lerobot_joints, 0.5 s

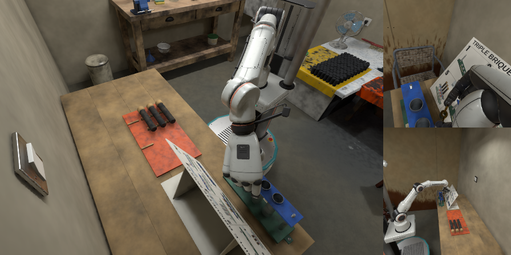R joints -25 39 64 12 59 -29, 691 434 181, -28 23 -93, 83 55 -10, 20, tips 21 39 177, 21 96 178, 10 64 89, -15 61 79, -31 60 72. Torso joints 466. Base. Camera 1067 513 782, -47 -48 -74, -74 68 3
{"j1.pos": -25.2, "j2.pos": 39.2, "j3.pos": 63.6, "j4.pos": 11.7, "j5.pos": 58.6, "j6.pos": -29.2, "grip.pos": 15, "thumb_x.pos": 21.5, "thumb_y.pos": 38.8, "thumb_z.pos": 176.5, "index_x.pos": 21.1, "index_y.pos": 95.9, "index_z.pos": 177.6, "middle_x.pos": 9.5, "middle_y.pos": 64.2, "middle_z.pos": 88.9, "ring_x.pos": -14.6, "ring_y.pos": 61.0, "ring_z.pos": 79.3, "little_x.pos": -31.1, "little_y.pos": 59.6, "little_z.pos": 71.9, "t1.pos": 465.7, "forward.pos": 0.0, "left.pos": 0.0, "turn_left.pos": 0.0}

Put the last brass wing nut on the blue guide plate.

{"j1.pos": -35.7, "j2.pos": 43.5, "j3.pos": 54.6, "j4.pos": 3.1, "j5.pos": 53.4, "j6.pos": -16.3, "grip.pos": 3, "thumb_x.pos": 22.8, "thumb_y.pos": 57.1, "thumb_z.pos": 172.2, "index_x.pos": 23.6, "index_y.pos": 79.0, "index_z.pos": 173.3, "middle_x.pos": 9.5, "middle_y.pos": 64.2, "middle_z.pos": 88.8, "ring_x.pos": -15.0, "ring_y.pos": 61.5, "ring_z.pos": 79.0, "little_x.pos": -30.4, "little_y.pos": 59.5, "little_z.pos": 71.9, "t1.pos": 465.6, "forward.pos": -0.2, "left.pos": 0.0, "turn_left.pos": 0.0}
